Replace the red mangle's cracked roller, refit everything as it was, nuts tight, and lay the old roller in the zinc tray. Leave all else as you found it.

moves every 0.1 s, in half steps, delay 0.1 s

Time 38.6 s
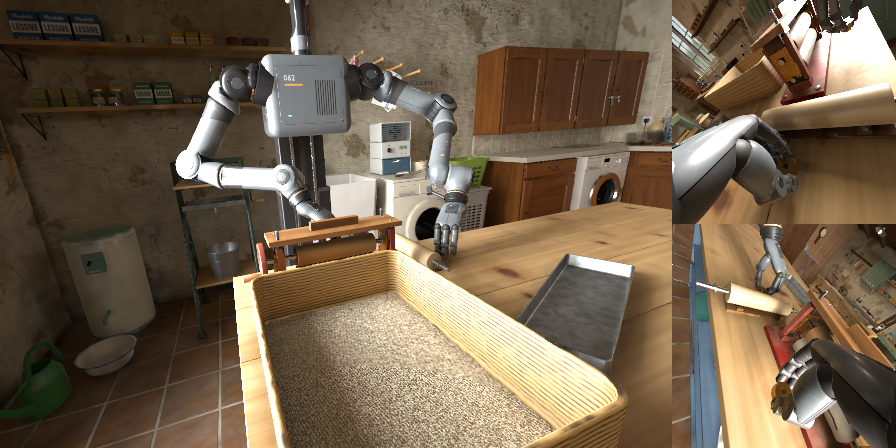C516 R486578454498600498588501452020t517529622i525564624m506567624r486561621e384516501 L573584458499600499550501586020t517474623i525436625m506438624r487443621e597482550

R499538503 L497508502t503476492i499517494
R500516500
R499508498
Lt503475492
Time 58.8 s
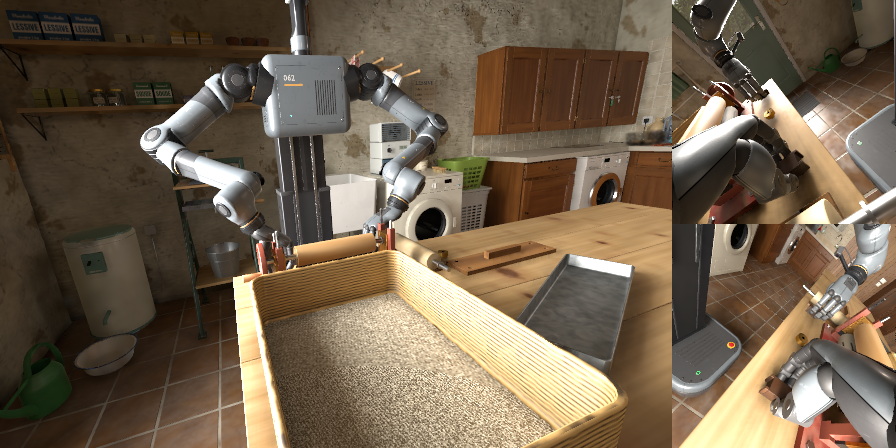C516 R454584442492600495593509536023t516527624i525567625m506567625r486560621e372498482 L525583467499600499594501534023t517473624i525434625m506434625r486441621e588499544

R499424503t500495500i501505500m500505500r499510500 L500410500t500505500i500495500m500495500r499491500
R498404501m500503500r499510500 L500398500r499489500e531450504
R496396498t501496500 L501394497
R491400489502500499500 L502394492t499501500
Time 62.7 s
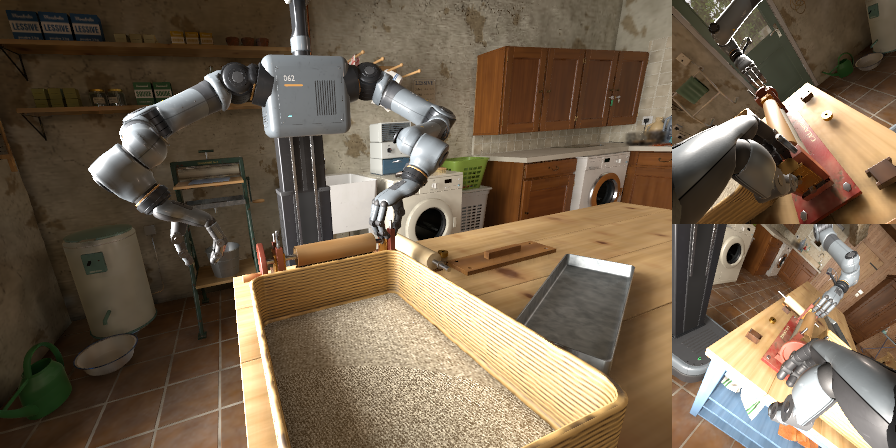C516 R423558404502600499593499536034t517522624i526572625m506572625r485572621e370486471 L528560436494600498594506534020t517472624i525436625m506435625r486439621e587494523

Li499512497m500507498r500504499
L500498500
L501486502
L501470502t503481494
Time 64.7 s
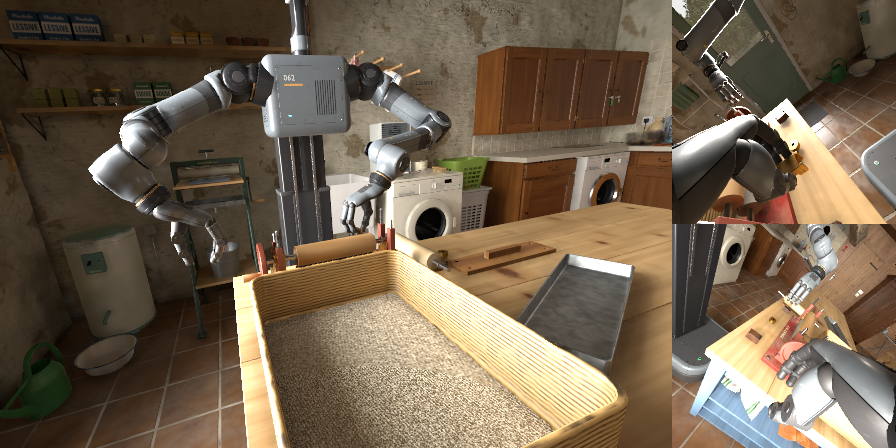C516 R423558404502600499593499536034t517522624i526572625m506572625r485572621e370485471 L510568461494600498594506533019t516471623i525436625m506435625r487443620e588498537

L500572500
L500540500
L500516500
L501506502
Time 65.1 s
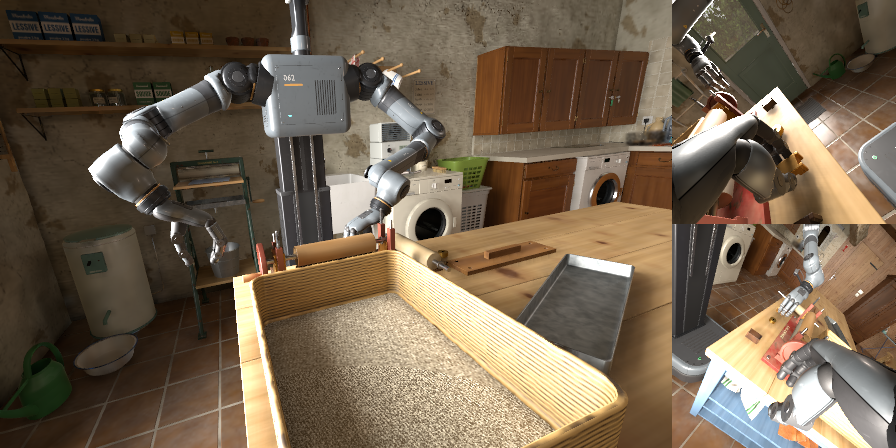C516 R423558404502600499593499536034t517522624i526572625m506572625r485572621e370485471 L510584461494600498594506533019t516471623i525436625m506435625r487443620e583504536

hold
hold
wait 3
Lt501491498i500506499m500504499
L501498502t500501500i500501500m500501500
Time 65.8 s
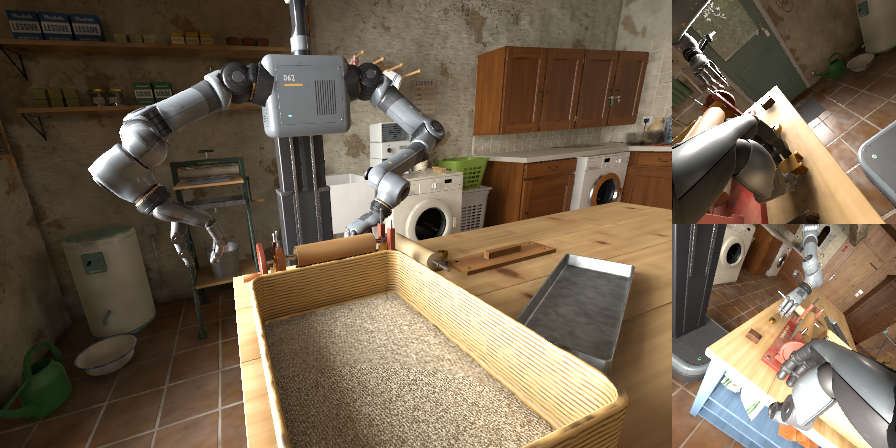C516 R423558404502600499593499536034t517522624i526572625m506572625r485572621e370485471 L511585461494600498594506533019t516471623i525436625m506435625r487443620e583504536

L501496502i500499500m500499500r500499500
L501494502t500501500i500498500m500498500r500498500
L501478502t500501500i500497500m500497500r500497500
L501464502t500502500i500497500m500497500r500496500
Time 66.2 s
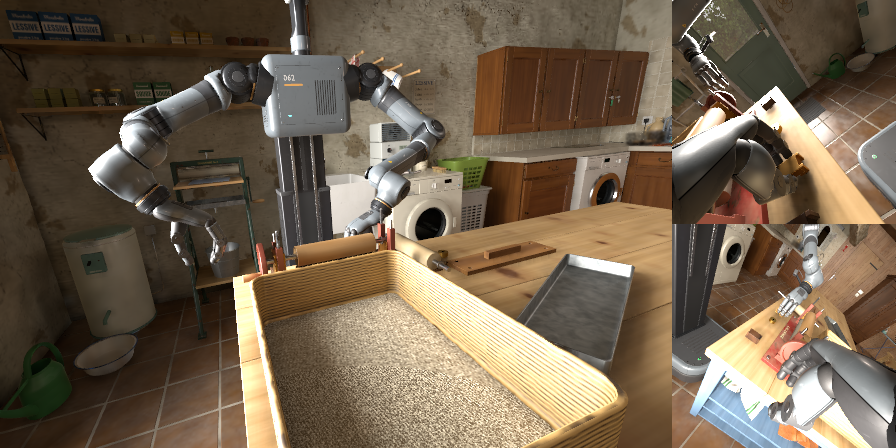C516 R423558404502600499593499536034t517522624i526572625m506572625r485572621e370485471 L511584462494600498594506533023t516473623i525434625m506433625r486442620e583504537

L502472499t500504500i500496500m500496500r499490500
L500490500t501503500m500497499r499489501
hold
hold
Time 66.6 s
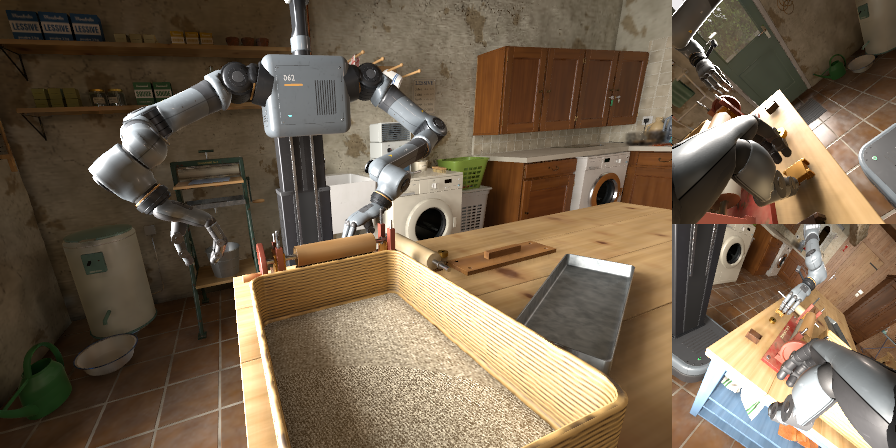C516 R423558404502600499593499536034t517522624i526572625m506572625r485572621e370485471 L511579462494600498594506533030t516476623i526430625m506430625r486432621e585502537

hold
Lt500504501i501495501m500504498r500500499
L500500500t500515502i502483502m500516487r501512493
Lt500527501i503472500m500525470r502526477
Lt500531498i503472497m500522461r502529457
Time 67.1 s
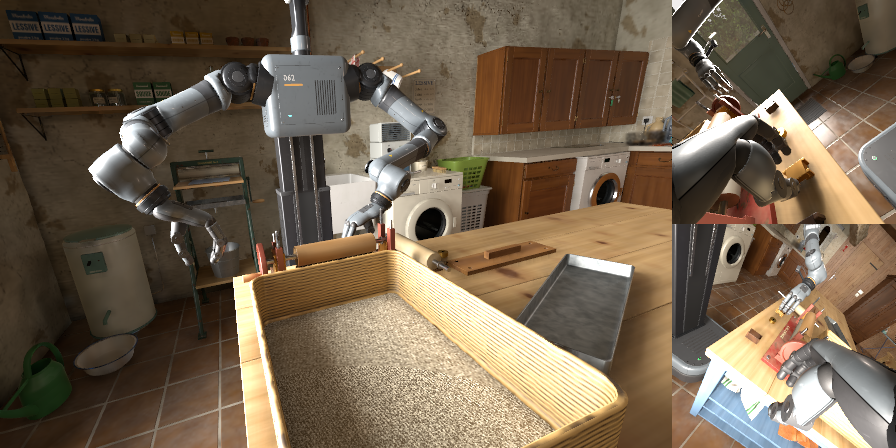C516 R423558404502600499593499536034t517522624i526572625m506572625r485572621e370485471 L511579462494600498594506533035t517481624i526423627m506435621r486432619e585502537

Lt500523496i502481496m500511469r501518458
Lm500502481r500505470
Lm500500491r500501489
Lm500500495r500499495
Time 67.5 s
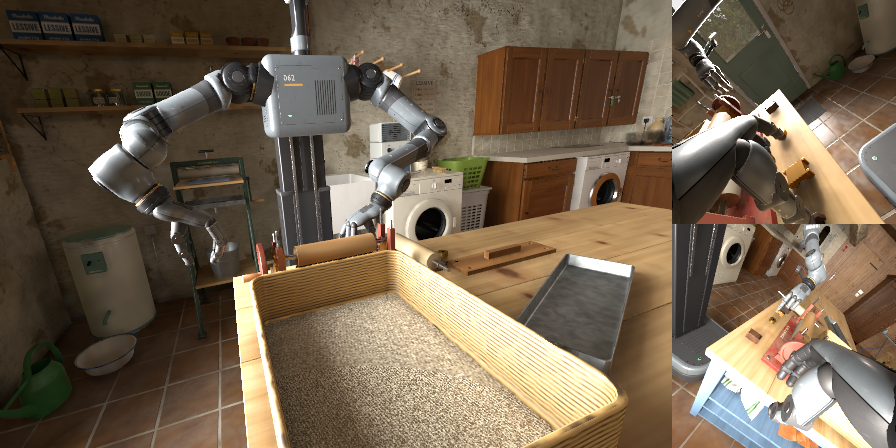C516 R423558404502600499593499536034t517522624i526572625m506572625r485572621e370485471 L511579462494600498594506533069t517511622i529395624m506456580r487461572e585502537

hold
Lr500499498
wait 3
L500496500t500493502i499505502
L499488498t500486502i499513502
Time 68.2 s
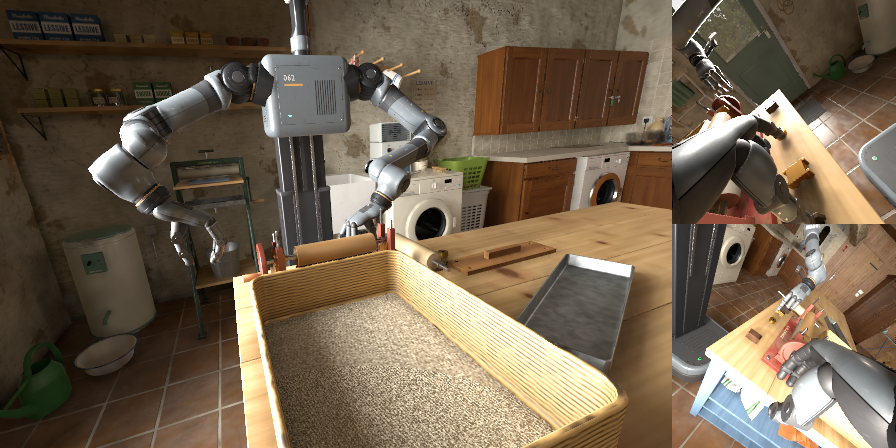C516 R423558404502600499593499536034t517522624i526572625m506572625r485572621e370485471 L511579462494600498594506533071t517513622i529394623m506456575r487460567e585502537

L491460489497498499500t500482502i498516502
L480432480496496501500i499512500
L464428466492492503500t500489500i499508499
L449438452489490505500t500488500i499509500
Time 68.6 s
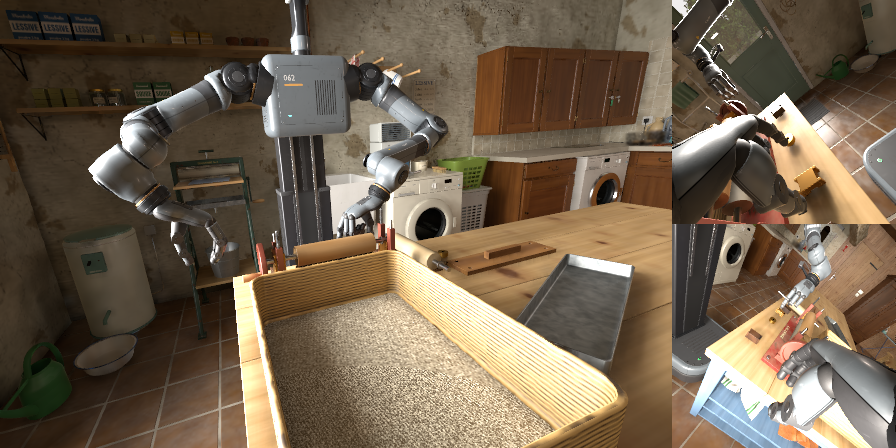C516 R423558404502600499593499536034t517522624i526572625m506572625r485572621e370485471 L509571460494600496594507534047t517496624i527410626m506456575r487460567e585501537

L439452444486490504500t500487500i499511500
L437460441485488503500t500489500i499512500
L437464441486488504500t500492500i499511500
L436464442484488505500t500494500i499508500
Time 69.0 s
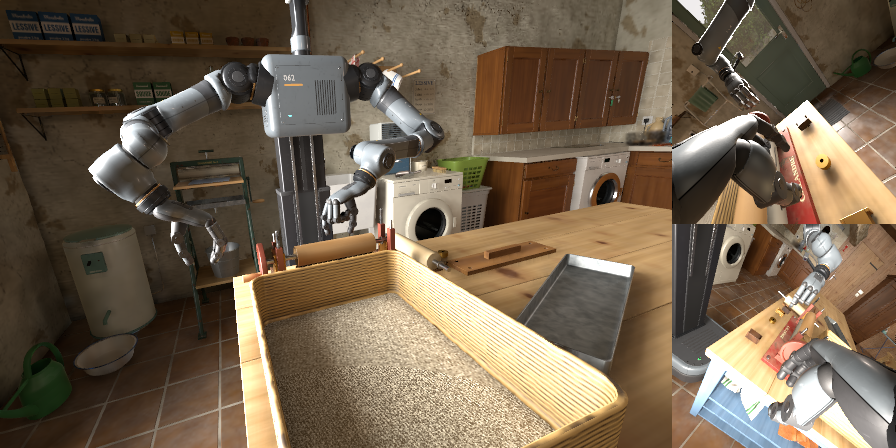C516 R423558404502600499593499536034t517522624i526572625m506572625r485572621e370485471 L497560448492599486591513540027t517483624i526422625m506456575r487460567e579506531

L436464442483488504500t500494500i499506500
L434464440483488504500t500497500i500504500
L436464439483488504500t500499499i500504499
L437466441484488501500t500492498i499510498m500500498r500500498
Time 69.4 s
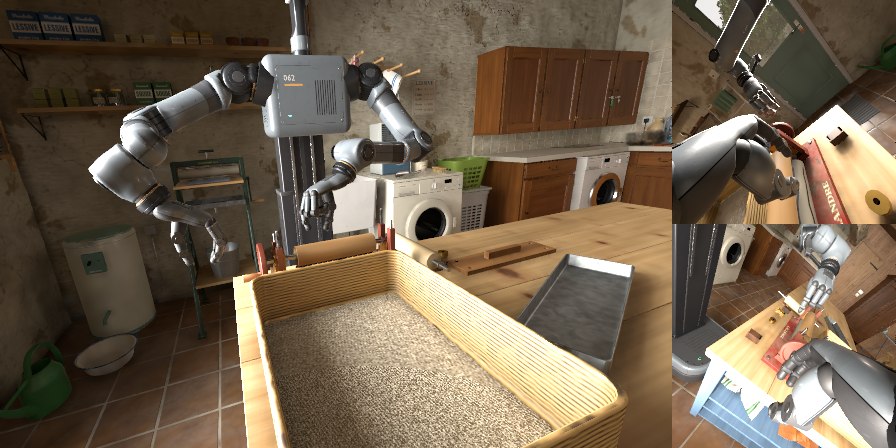C516 R423558404502600499593499536034t517522624i526572625m506572625r485572621e370485471 L482552435490596475586521546016t517476624i525431625m506456575r487460567e567513524

L436470442484488501500t500499500i500501500m500500499r500499500
L436478442482488502500m500500501r500500501
L442506447485490503500m500500501r500500501
L453532457488492500500i500498500
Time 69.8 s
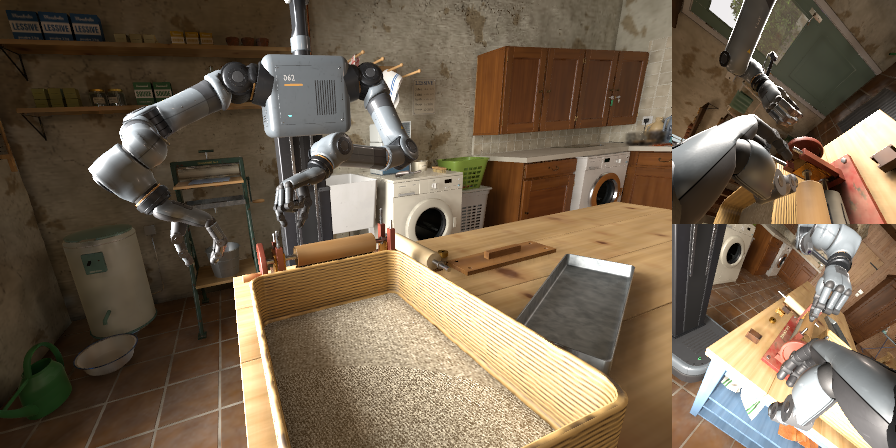C516 R423558404502600499593499536034t517522624i526572625m506572625r485572621e370485471 L468546422492593463582527551011t517473623i525435625m506456574r487459567e552518516

L472534475493496500500
L491520494496498501500
hold
hold
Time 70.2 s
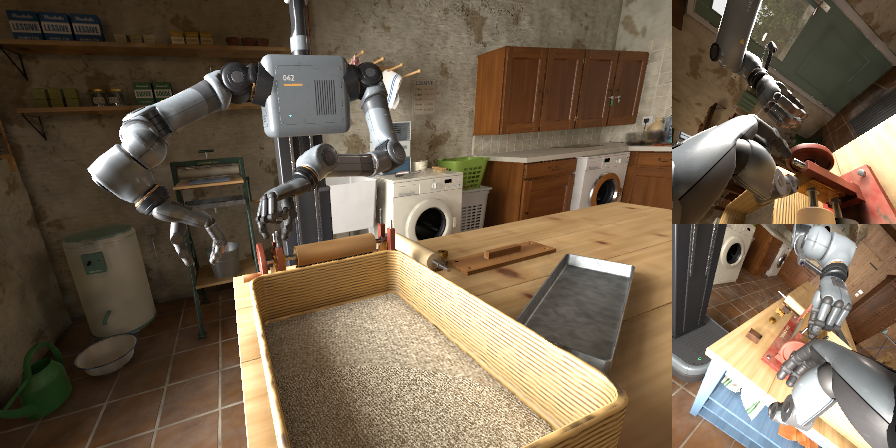C516 R422558404502600499593499536034t517522624i526572625m506572625r485572621e370485471 L462551416493590458580531552013t517475624i525433625m506456575r487460567e543520515

hold
L500502500
hold
hold
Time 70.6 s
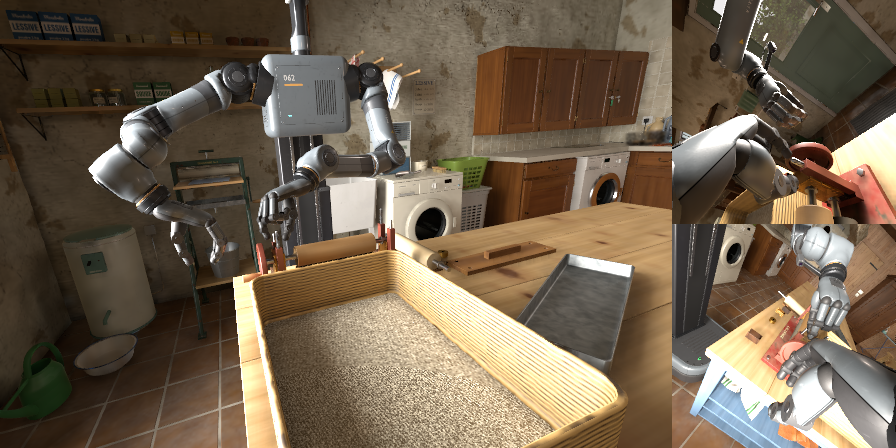C516 R423558404502600499593499536034t517522624i526572625m506572625r485572621e370485471 L462551416493590458579531552013t517475624i525433625m506456575r487460567e543520515

hold
L498516501
L496534501
L497548499503502501500
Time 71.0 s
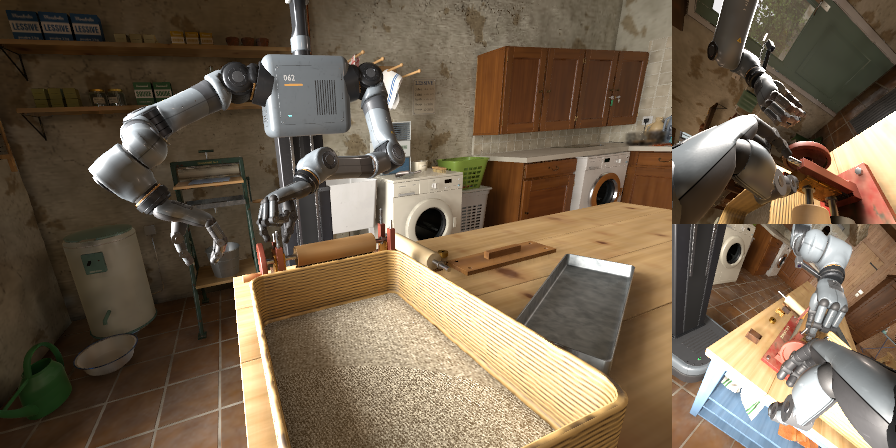C516 R423558404502600499593499536034t517522624i526572625m506572625r485572621e370485471 L462554416493590458579531552013t517475624i525433625m506456575r487460567e543520516

L498550501
L501534502500500500500
L500516500
R499500498 L499506498i500499500
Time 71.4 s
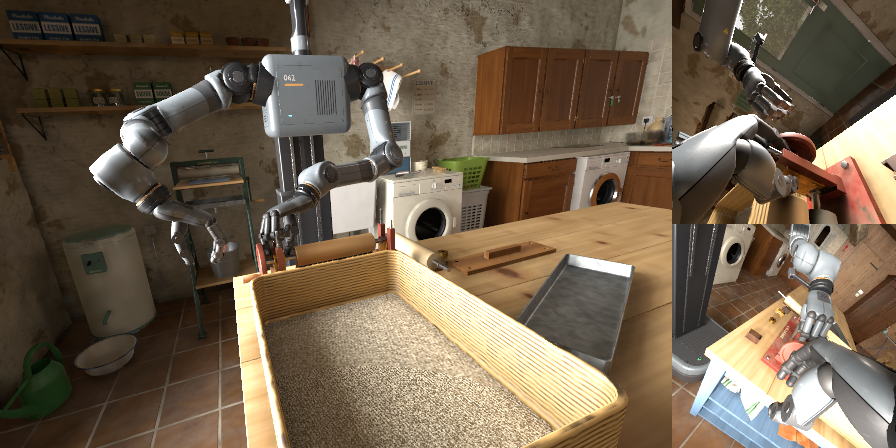C516 R423558404502600499593499537034t517522624i526572625m506572625r485572621e370485471 L462561416492590458580532552013t517474624i525433625m506456575r487460567e541521517

Li500499500
Lt500496500
Lt500494500
hold
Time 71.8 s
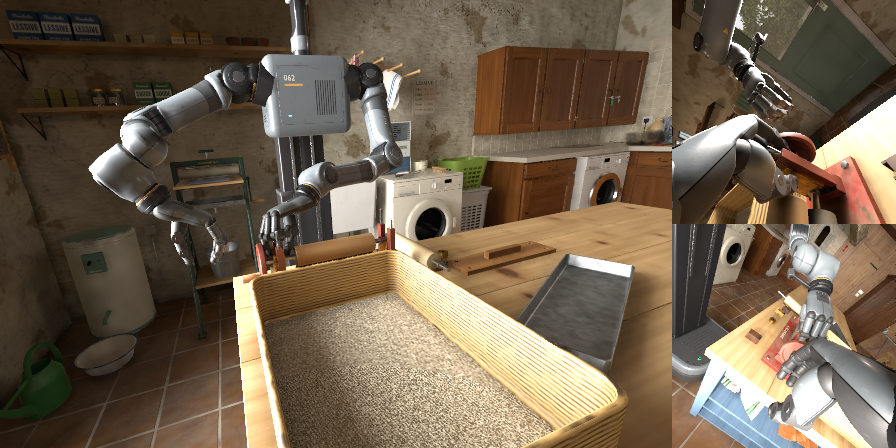C516 R423558404502600499593499537034t517522624i526572625m506572625r485572621e370485471 L462561416491590458579532552011t517473624i525433625m506456575r487460567e541521517

Lt500497500
Lt500490497i499510497m500500499r500500499
Lt501480493i498521493m500500497r500500497
Lt503472489i498528489
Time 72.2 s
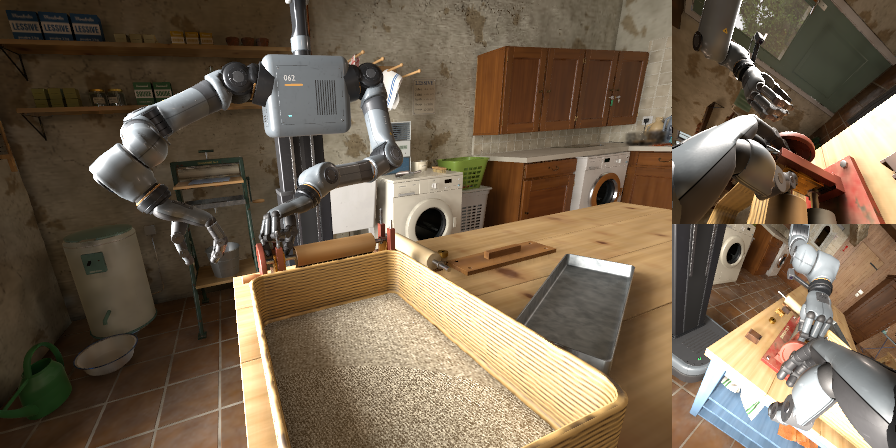C516 R423558404502600499593499537034t517522624i526572625m506572625r485572621e370485471 L462561416492590458579531552008t517470624i525434625m506456574r487460566e541521517

Lt503473489m500500497r500500497
L499498498t504472489m500500497r500500497
L500486500i498526489m500500497r500500497
L503468501t504473489m500500497r500500497
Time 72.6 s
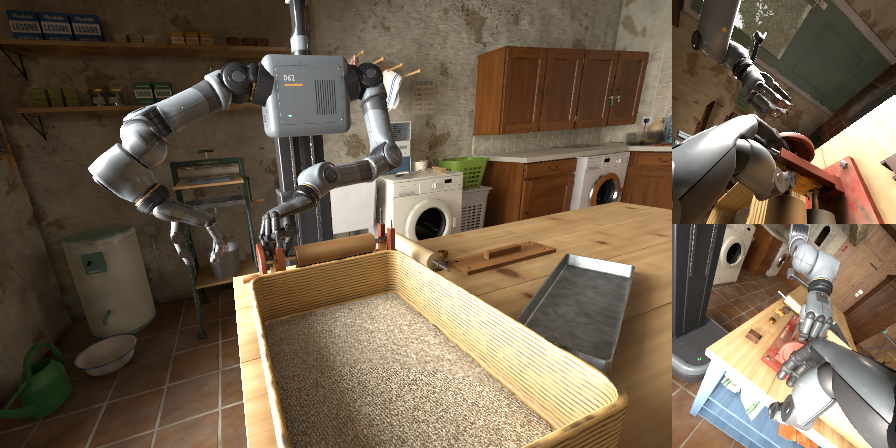C516 R423558404502600499593499536034t517522624i526572625m506572625r485572621e370485471 L461561416492591459579531552007t516469623i525435625m506456570r487460562e541521517

L502442499
L500422500m500500497r500500497
L500412500
L502420506e523484477
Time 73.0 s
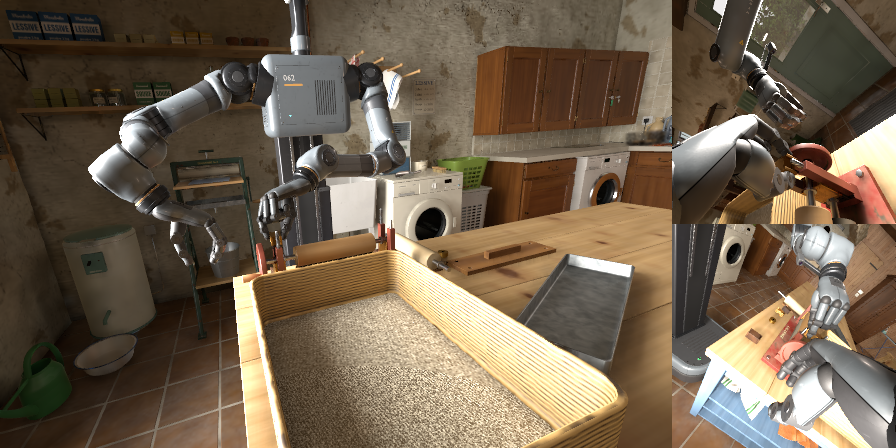C516 R423558404502600499593499536034t517522624i526572625m506572625r485572621e370485471 L461548416492591458580531552006t514468623i525436624m506456567r487460559e543520515

L509458532t508473490m500500497r500499498
L515500562
L518532579
L518548582m500499499r500498499
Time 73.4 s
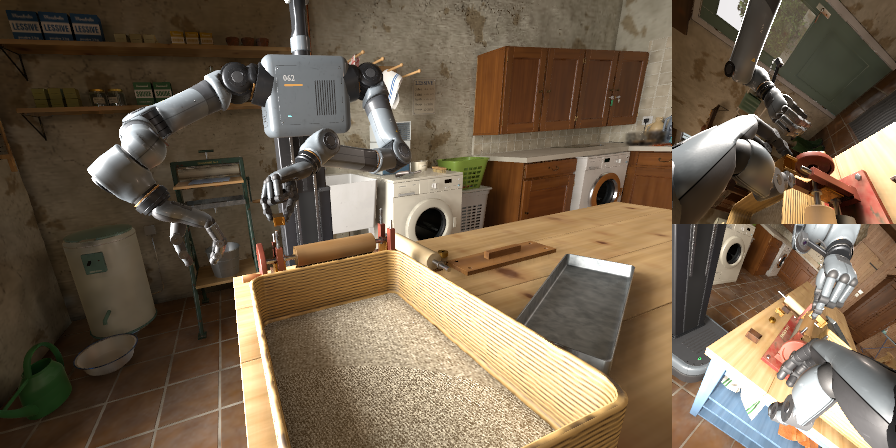C516 R423558404502600499593499536034t517522624i526572625m506572625r485572621e370485471 L463542425492591458580531552006t515468623i525436624m506456564r487459557e548520517

L516556578
L513560575
L514566569
L515572562
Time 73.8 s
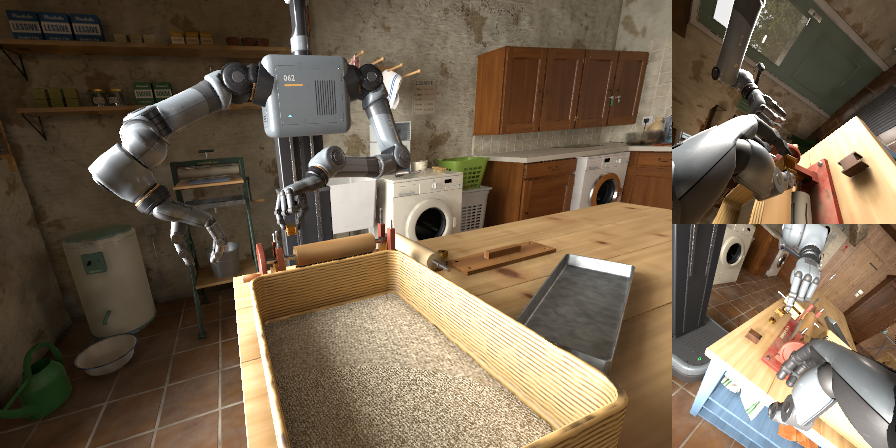C516 R423558404502600499593499537034t517522624i526572625m506572625r485572621e370485471 L467555441492591458580531552007t515469623i525436624m506455563r486457556e552524535

L510580548
L506588534
L503594519
L501592509
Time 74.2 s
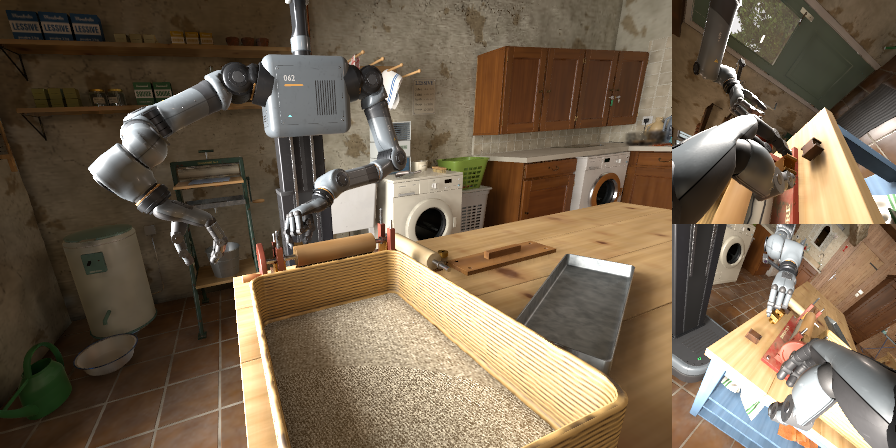C516 R423558404502600499593499537034t517522624i526572625m506572625r485572621e370485471 L469573451492591458580531552007t515469623i525436624m506455563r486457556e551525548

L499566503t508473489
L501538502
L502516499
L503508501
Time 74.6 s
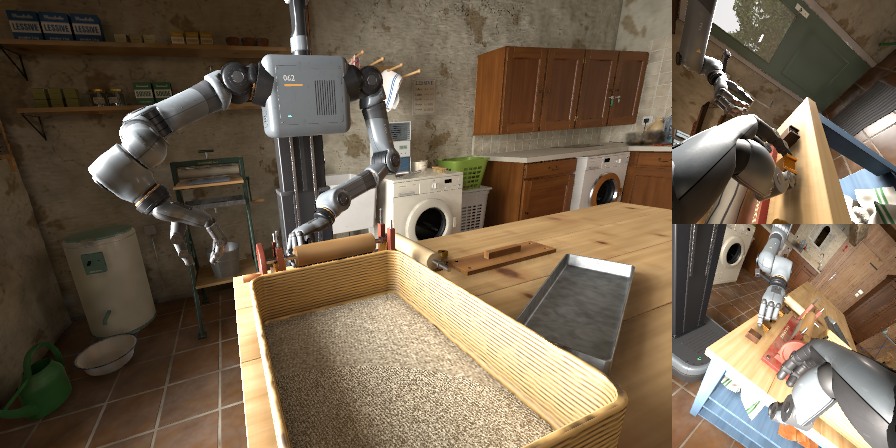C516 R423558404502600499593499536034t517522624i526572625m506572625r485572621e370485471 L469585451492591458580531552007t516469623i525435624m506455563r486457556e546526550

hold
hold
hold
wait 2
Lt504486496i499514496
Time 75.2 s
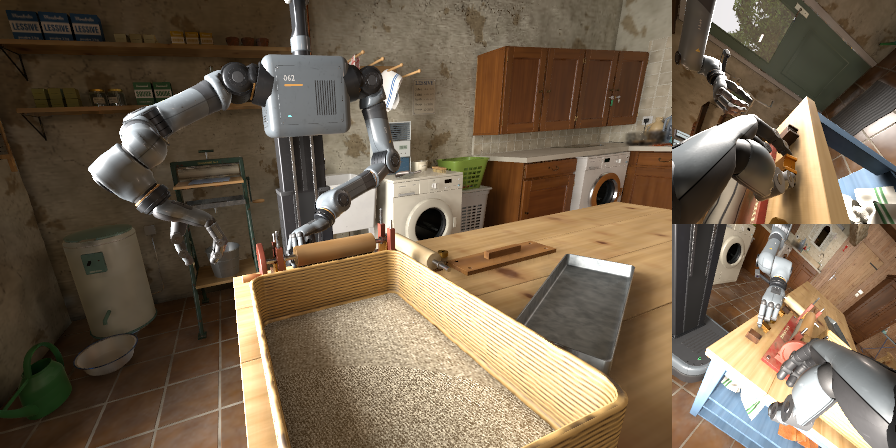C516 R423558404502600499593499536034t517522624i526572625m506572625r485572621e370485471 L469585451492591458580531552007t516468623i525435625m506455563r486457556e546526550

L500500500t500501500i500501500
L501498502i500499500
L501494502t500502500i500499500
L503474501t500502500i500499500
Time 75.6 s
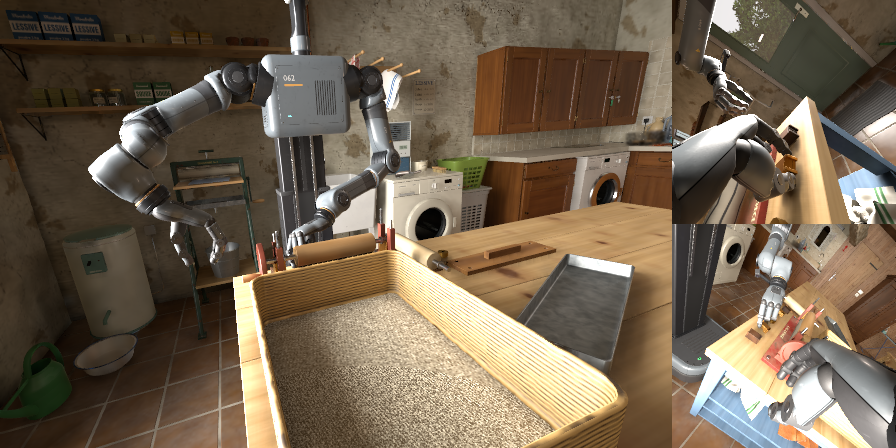C516 R423558404502600499593499536034t517522624i526572625m506572625r485572621e370485471 L469585451492591458580531552010t515470623i525433625m506455563r486457556e546526550

L500456500i500499500
L500466500t500502500m500500501r500501501
Lt501503500i500500499m500501505r500501505
Li500501500m500500506r500503506
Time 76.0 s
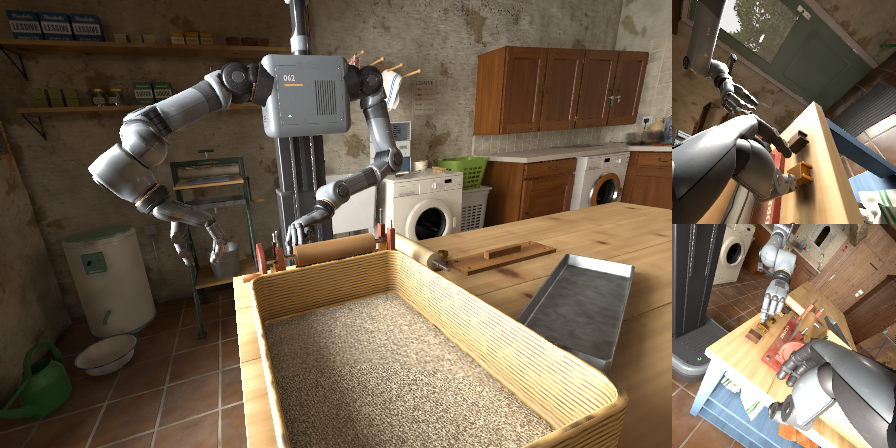C516 R423558404502600499593499536034t517522624i526572625m506572625r485572621e370485471 L470579452492591459580531552012t515472623i525432625m506455564r486457557e549526550

Lt501502500m500500506r500502507
Lm500501506r500500504
Lt500504501i500494501m500501508r500499503
Lt500516502i502482502m500497524r500501514
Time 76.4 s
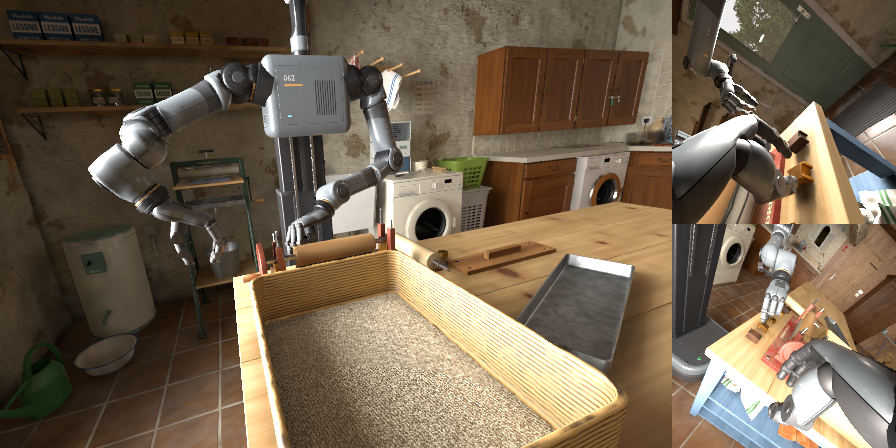C516 R423558404502600499593499536034t517522624i526572625m506572625r485572621e370485471 L469579451492591458580531552013t516474623i525433625m506456572r487459564e549526550

Lt500529501i503471501m500475544r500491540
Lt501533498i503471498m500451545r497456555
Lt501524496i502478496m500442528r495439543
Lm500464509r496448518
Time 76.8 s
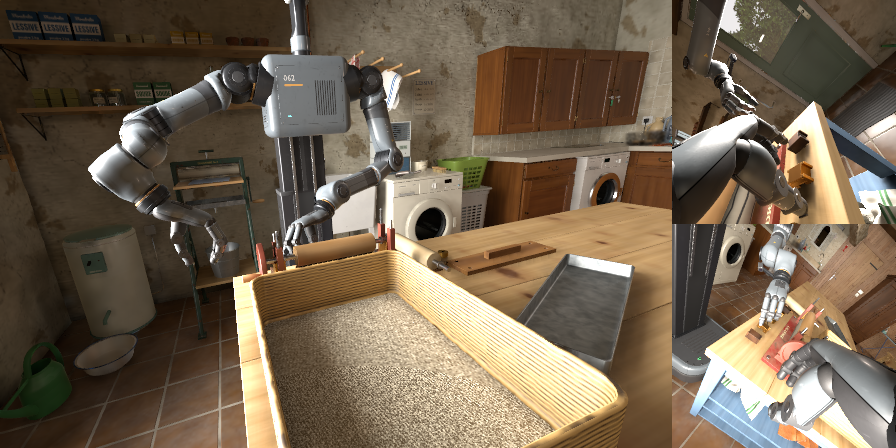C516 R423558404502600499593499536034t517522624i526572625m506572625r485572621e370485471 L469579451492591458580531552075t517505624i528402626m506424621r486438615e549526550

Lm500479500r497471500
Lr499487497
hold
Lm500498500
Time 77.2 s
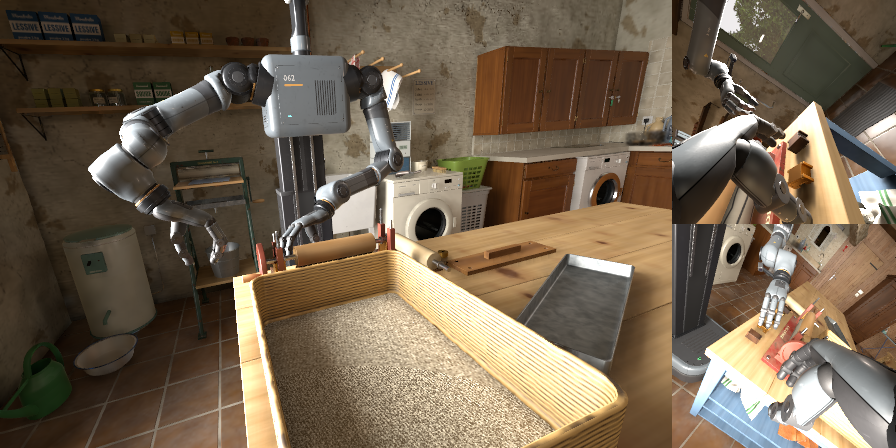C516 R423558404502600499593499536034t517522624i526572625m506572625r485572621e370485471 L469579451492591458580531552096t517512622i529394623m506394624r482395621e549526550

hold
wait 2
L502456499t500491502i500502501m500503500r500503500
L504414495501494502500t500485502i499508501m500508500r501509500
L510402482507478500500t500482501i499511501m500512500r501513500
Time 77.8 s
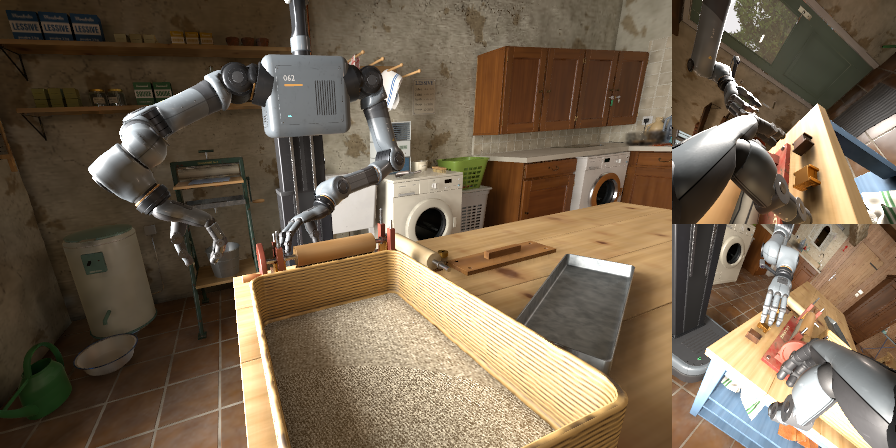C516 R423558404502600499593499536034t517522624i526572625m506572625r485572621e370485471 L470573451492590458579531552096t517509623i529395624m506394624r482395621e550525550

L518416469513462498500t500487500i499511500m500512500r501513500
L523436459518450498500t500495500i499512500m500512500r501512500
L527460454522442500500t500495500i500503500m500502500r500505500e426514479
L528478451521440503500t500487500i499508501m500504500r500504500e454506451
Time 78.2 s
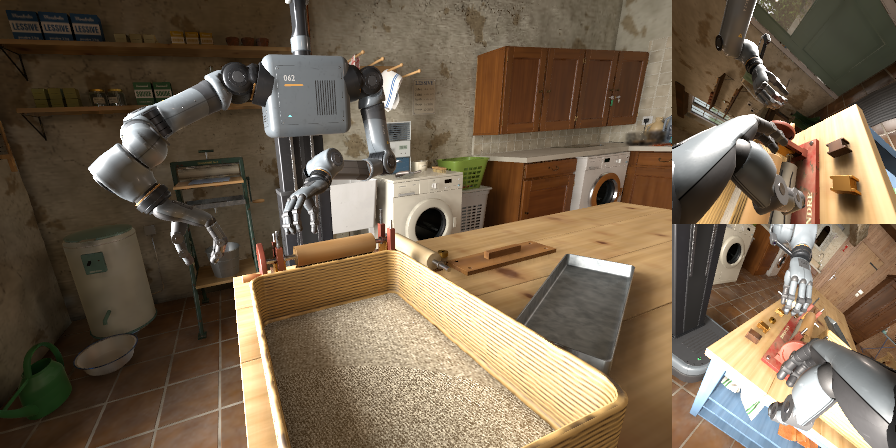C516 R423558404502600499593499537034t517522624i526572625m506572625r485572621e370485471 L474557445503595467560524576068t517494623i527410625m506409624r484411621e542527550

L529488450519440504500t500499500i500503500m500504500e479498432
L531492449519440507500e493492423
L529492450517440508500m500503500e498488420
L530494451517442511500e502484420
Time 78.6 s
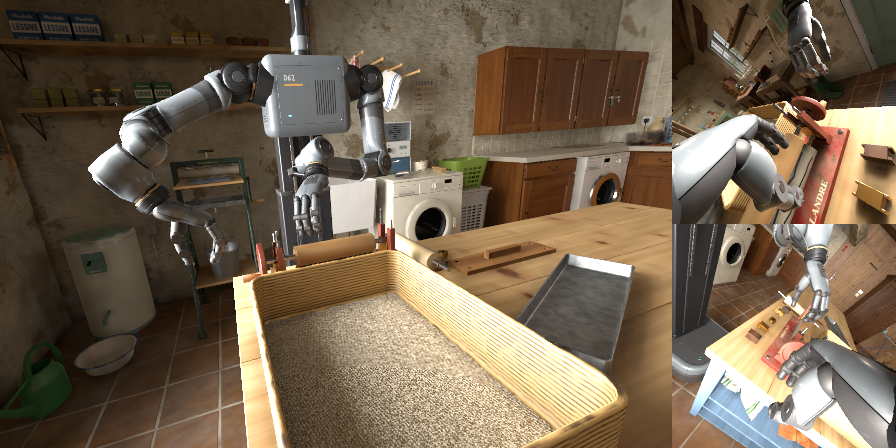C516 R423558404502600499593499536034t517522624i526572625m506572625r485572621e370485471 L481554434510598485520513597061t517490624i527414625m506413624r484413621e536527537

L529496453513442513500e504480423
L528498455512446514500e505478432
L527502461509452513500e503478443
L519502474507466510500e504482462
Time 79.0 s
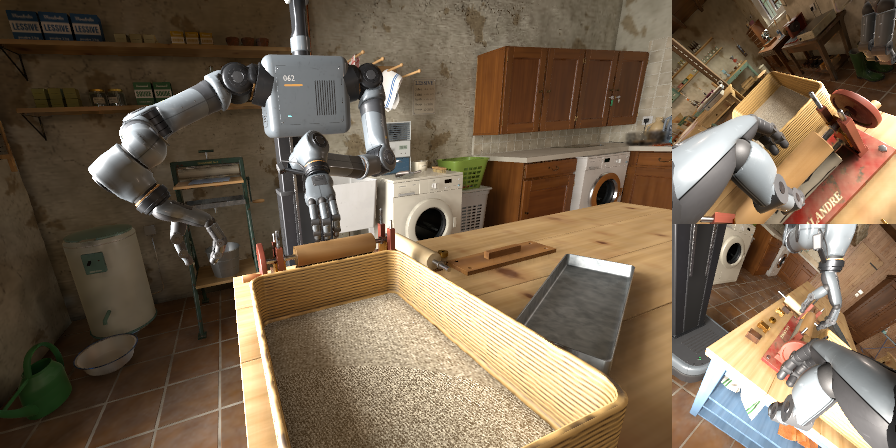C516 R423558404502600499593499536034t517522624i526572625m506572625r485572621e370485471 L486554425504600498478503598062t517492624i527414625m506413624r484413621e536523521

L510500486503482505500e505488478
Le503496491
hold
hold
